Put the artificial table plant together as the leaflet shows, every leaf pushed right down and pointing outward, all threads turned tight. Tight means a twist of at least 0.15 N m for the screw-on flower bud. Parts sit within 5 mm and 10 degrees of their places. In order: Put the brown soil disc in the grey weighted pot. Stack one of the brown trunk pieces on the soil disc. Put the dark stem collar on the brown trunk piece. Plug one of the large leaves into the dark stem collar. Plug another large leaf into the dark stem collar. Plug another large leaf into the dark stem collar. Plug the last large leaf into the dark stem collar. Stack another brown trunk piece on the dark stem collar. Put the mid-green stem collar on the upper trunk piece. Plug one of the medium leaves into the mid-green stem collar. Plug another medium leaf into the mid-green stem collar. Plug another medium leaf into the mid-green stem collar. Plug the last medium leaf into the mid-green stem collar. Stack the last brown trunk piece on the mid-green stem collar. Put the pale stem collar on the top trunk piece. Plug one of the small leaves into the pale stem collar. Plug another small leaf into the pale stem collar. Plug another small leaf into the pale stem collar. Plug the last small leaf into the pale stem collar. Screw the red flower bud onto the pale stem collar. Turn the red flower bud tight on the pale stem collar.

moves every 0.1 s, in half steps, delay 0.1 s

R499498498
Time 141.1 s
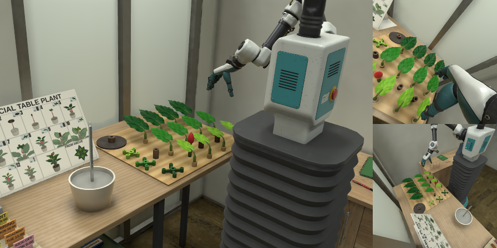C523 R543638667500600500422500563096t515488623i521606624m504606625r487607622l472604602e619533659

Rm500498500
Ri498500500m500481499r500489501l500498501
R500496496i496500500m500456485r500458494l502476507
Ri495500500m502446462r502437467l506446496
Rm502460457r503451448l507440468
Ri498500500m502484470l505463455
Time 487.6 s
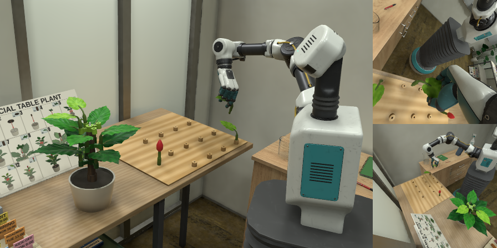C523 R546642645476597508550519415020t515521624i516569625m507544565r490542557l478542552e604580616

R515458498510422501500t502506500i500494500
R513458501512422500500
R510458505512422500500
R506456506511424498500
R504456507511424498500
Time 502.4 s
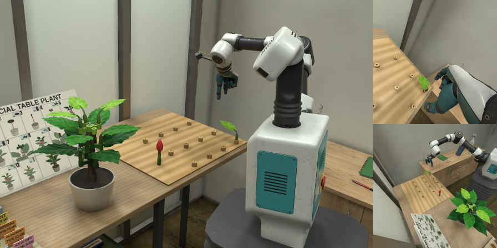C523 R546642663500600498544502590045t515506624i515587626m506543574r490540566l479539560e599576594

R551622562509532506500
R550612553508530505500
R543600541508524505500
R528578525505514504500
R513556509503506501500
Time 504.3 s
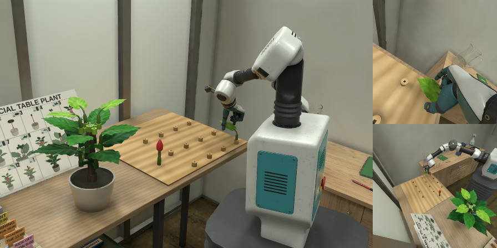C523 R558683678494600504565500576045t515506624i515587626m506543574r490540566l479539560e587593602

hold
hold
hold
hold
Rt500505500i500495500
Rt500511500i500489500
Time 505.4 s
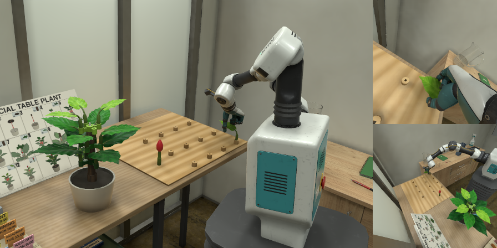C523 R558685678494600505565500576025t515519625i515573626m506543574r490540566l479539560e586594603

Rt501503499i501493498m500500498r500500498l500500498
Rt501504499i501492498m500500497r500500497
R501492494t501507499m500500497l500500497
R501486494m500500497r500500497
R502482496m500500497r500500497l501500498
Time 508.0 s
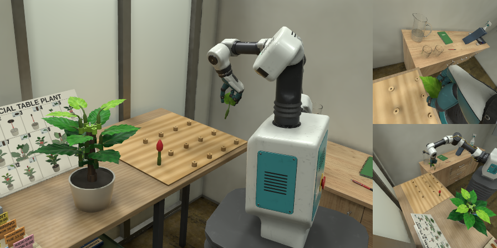C523 R552645655482597516598519491022t515520624i515570625m506544565r490542557l478541552e591577596

R469452418491578508500
R463450417490576506500
R461448416489576505500
R456444416489576502500
R453442419488576500500
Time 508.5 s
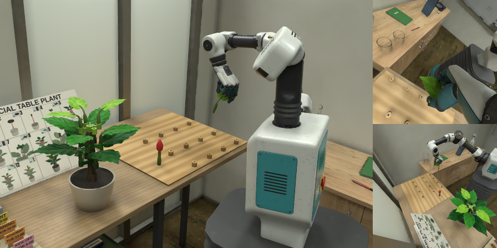C523 R544633636488597519572522434022t515520624i515570625m506544565r490542557l478541552e589572594

R452440421486576500500
R450436425485574498500
R448434426485574495500
R447430427484572494500
R449430431483568492500
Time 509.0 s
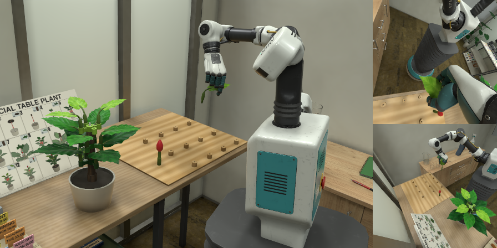C523 R533619618500599513520512403022t515520624i515569625m506544565r490542557l478541552e587567591

R453432437483564492500
R463444450486550492500
R475458464490536495500
R487476480493520497500t499505500i501494499
hold
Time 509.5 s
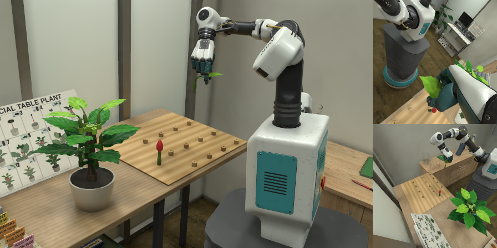C523 R524605604509600499475501403022t515520624i515569625m506544565r490542557l478541552e586562587

hold
R501498497500500500500
hold
R500496496 B501502500
B502508500
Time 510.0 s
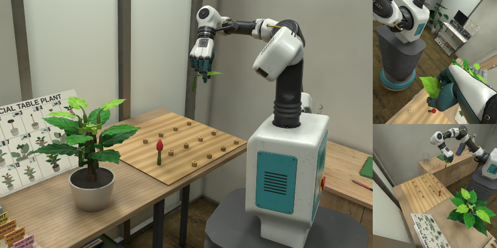C523 R523604603510599497471500404022t514520624i515569625m506544565r490542557l478541552e586562587

B504517500
B507527500
Rt501506499 B510536501
B512544501
B514551501
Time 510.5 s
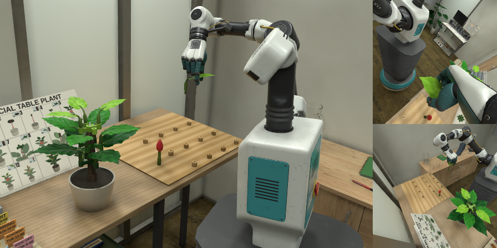C523 R514604593510599497471500404022t514520624i515569625m506544565r490542557l478541552e578561578

B515557501
B516561501
B517565501
B518567501
B518569501
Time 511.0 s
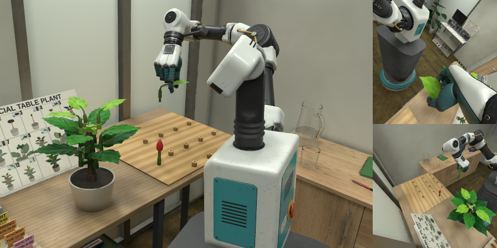C523 R494604570510599497472500404022t515520624i515569625m506544565r490542557l478541552e558562554

B518566501
B517565501
B516562501
B515558501
B514551501
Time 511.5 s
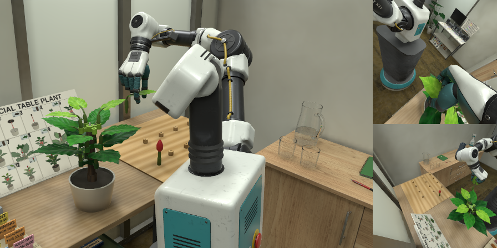C523 R468604540510599497472500404022t515520624i515569625m506544565r490542557l478541552e534562527

B512545501
B510536501
Rt502505499 B508528500
B505519500
B502510500
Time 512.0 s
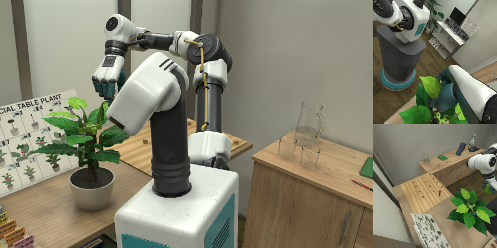C523 R454604524510599497472500404022t516520624i515569625m506544565r490542557l478541552e519562509

hold
hold
hold
hold
Rt499506500
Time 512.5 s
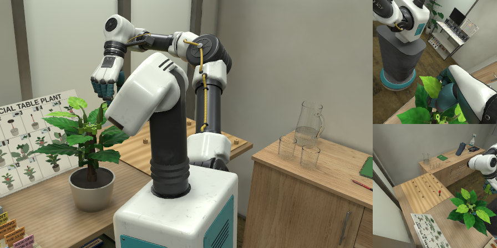C523 R454604523510599497472500404022t516520624i516569625m506544565r490542557l478541552e517562507

hold
hold
hold
R496496500500510500500
R488494503500520500500
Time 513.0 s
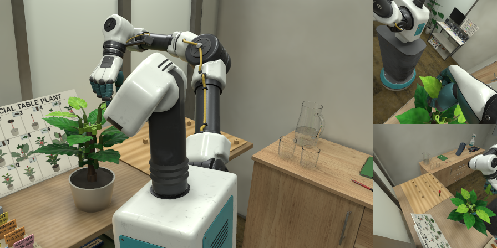C523 R453604523510599497472500404022t515520624i515569625m506544565r490542557l478541552e517562507

R478490507500536500500
R470488509501548502500
R464488514501560502500
R460492516498564501500
R465510515496556498500t501505499
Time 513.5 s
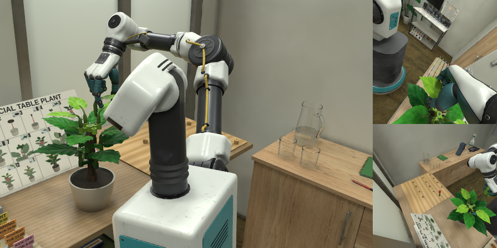C523 R446602526508599494439500420022t515520624i516569625m506544565r490542557l478541552e519562507

R473532513495542496500
R485544510496522493500
R493540504497508495500
R498524501498500497500
hold
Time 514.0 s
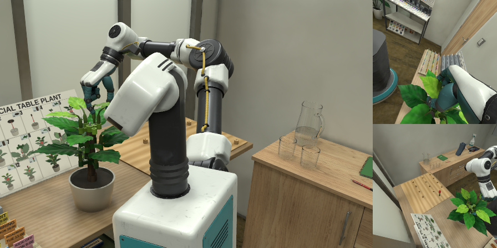C523 R441611529510599488422500438022t516520624i516569625m506544565r490542557l478541552e519566510

hold
hold
R501498497499502503500
R500502500500504507500
R502506499
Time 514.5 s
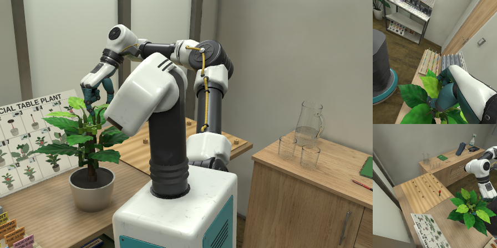C523 R441611529509599487422499438022t516520624i516569625m506544565r490542557l478541552e519566510

R503506498
R502504496
R501502497
R501502497
R502504496
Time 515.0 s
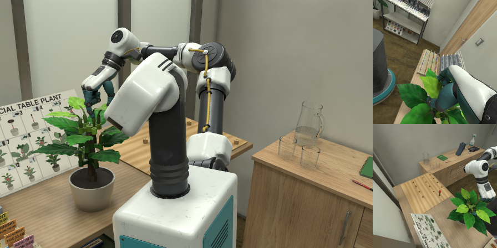C523 R441613529507599487421498439022t516520624i516569625m506544565r490542557l478541552e521568511

R502506496
R502506496
R501506497
R501508497
R502508496
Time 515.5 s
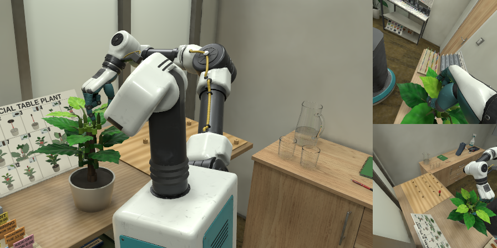C523 R441616529507599487421498439022t516520624i516569625m506544565r490542557l478541552e522569512

R502508496500498500500
R502508496
R503508498500498500500
R503506498
hold
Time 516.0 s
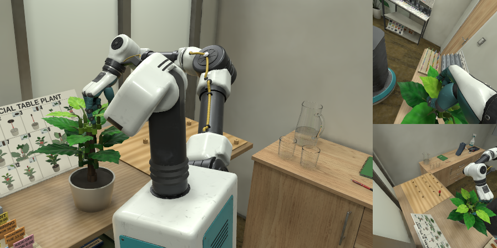C523 R442618529507599487422498438022t516520624i516569625m506544565r490542557l478541552e522570512

R501498497
hold
hold
Rt500503500i500497500
Rt499500500i500499500
Rt500498500i500502500
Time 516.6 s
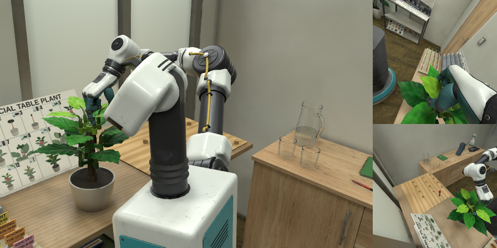C523 R442619529507599487422498438022t516520624i515569625m506544565r490542557l478541552e522570513

Rt500496500i500504500
Rt500490500i500513500m500500502r500500502l500500502
Rt500486500i500517500m500499505r500500503l500499504
Rt500492500i500512500m500500506r500500504
Rm500500506r500498505l501498503
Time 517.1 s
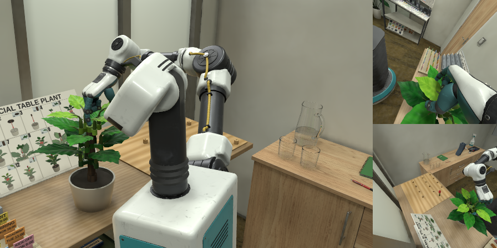C523 R442619529507599487422498438042t515507624i515585626m506544568r490542560l478541555e522570513

Rm500500504l501499503
Rm500500503r500498503l501499503
R501490497r500500502
R501478497m500500501r500500502
R501462494
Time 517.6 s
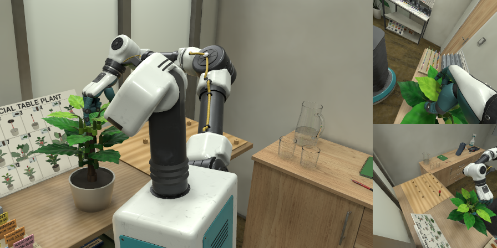C523 R442618529507599487422498438044t515506624i515587626m506544574r490540565l479539559e522570513

R501446494
R502442496
R501450497
R501466497
hold
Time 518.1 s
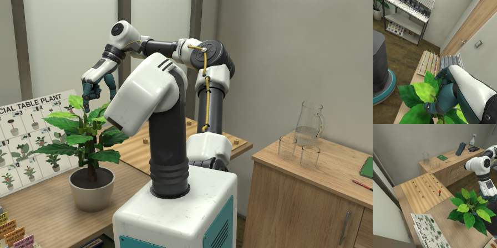C523 R442607529507599487422498438044t515506624i515587626m506544574r490540566l479539559e520566510

hold
hold
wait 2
R507482507501510502500t500513501i500489500
R513464525504524502500
R523440547506544501500t500511500i500489500
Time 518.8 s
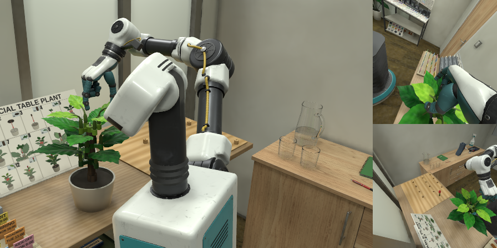C523 R442606529507599487422498438043t515507624i515587626m506544574r490540566l479539559e520565510

R530428566506560501500t500501499i500497499
R534438587506572501500t500505499i500493499m500500497r500500497l500501498
R537466602507576500500t500498500i500499500m500499500r499500500l500500501
R538514616507572500500t500503500i500495500m500500499r500500499l501500500
R539554620509566499500t500499500i500501500m500500502r500500502l500500501
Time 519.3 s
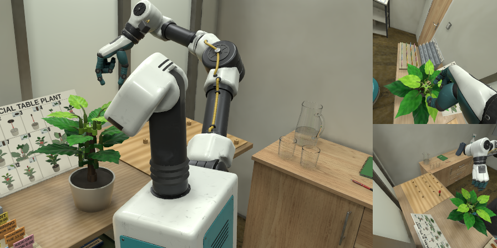C523 R448593548500599489401498484023t515520624i515572625m506543573r490540565l479539558e528567509

R543582620506560498500t500501500
R546588617505556497500r500500501
R552592612507554496500
R555592609507554496500
R561592603507554496500
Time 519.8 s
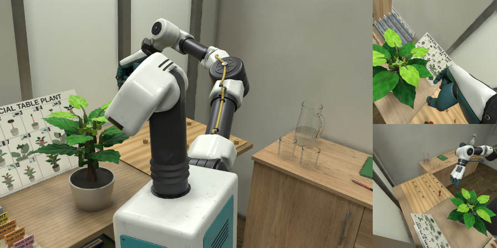C523 R459611578497600494406499534023t515520624i515573625m506543575r490540566l478539559e533579515

R564592601507554496500
R571594597507552496500
R573598593506550494500
R569610579504544495500
R556622562504536495500
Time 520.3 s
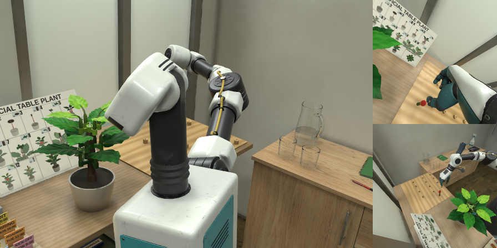C523 R474634603498600498430500571023t515520624i515573625m506543575r490540566l478539559e533590520

R536628534503522498500
R517622513503510498500
R505598497
R503568493
R501532494
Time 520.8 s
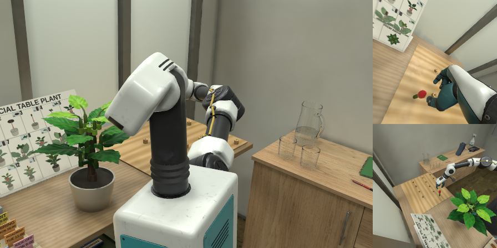C523 R482663612500600500443500582023t515520624i515573625m506543575r490540566l478539559e531601522

hold
R502498492
hold
hold
hold
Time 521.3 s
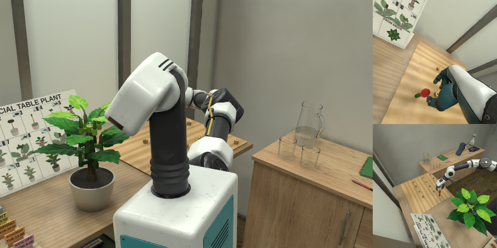C523 R482668612500600500443500582023t515520624i515573625m506543575r490540566l478539559e531602523

hold
hold
R501494490
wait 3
R502516492
R504538491
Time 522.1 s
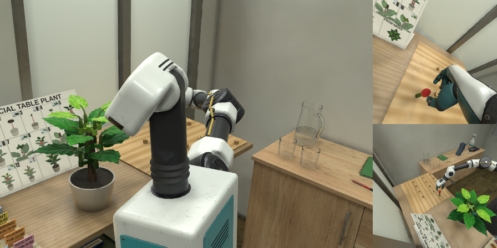C523 R482667612500600500443500582023t515520624i515573625m506543575r490540566l478539559e531602523

R504552491
R503548493500500500500
R501530494
hold
hold
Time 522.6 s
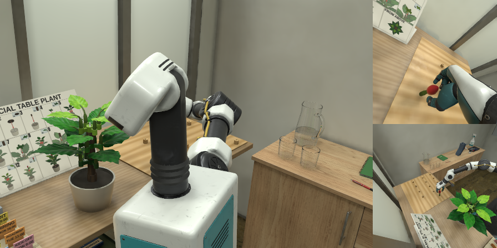C523 R482678612500600500443500582023t515520624i515573625m506543575r490540566l478539559e529605523

hold
hold
Rt500505500i500496500
hold
hold
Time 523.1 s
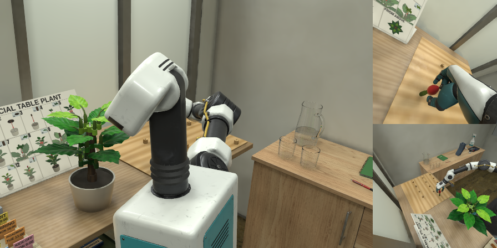C523 R482678612500600500443500582020t515523624i515571625m506543575r490540566l478539559e529606523

Rt500504500i500497500
Ri500497500
Rt500504500i500497500
Rt499504500i499496500
Rt499500500i499500500
Rt501507498i501492498m500500498r500500499l501500499
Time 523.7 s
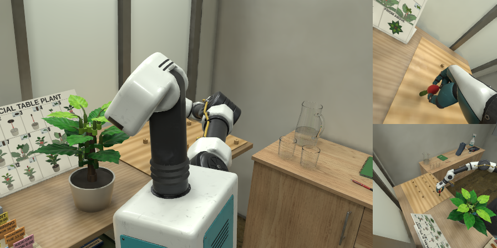C523 R482678612500600500443500582012t515528624i515568625m506543575r490540566l478539559e529605523

Rt502516495i503484495m500500497r500500497l501500497
Rt502522493i503479493m500500497
R502480492m500500497r500500497l501500497
R502462492t502521493i503479493m500500497r500500497
R500434493m500500497r500500497l500500498
